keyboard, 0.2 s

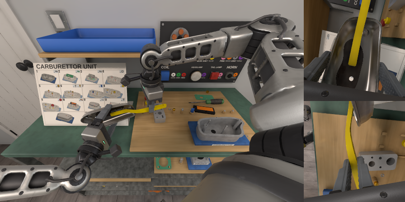R -6 314 329, -1 100 3, -31 -3 95, 13. L -159 323 292, 17 -3 98, -1 100 3, 89. Base. Head -33 40. Camera 451, 0 64 77, 100 0 0

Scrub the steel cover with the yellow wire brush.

R> x13 L> x10
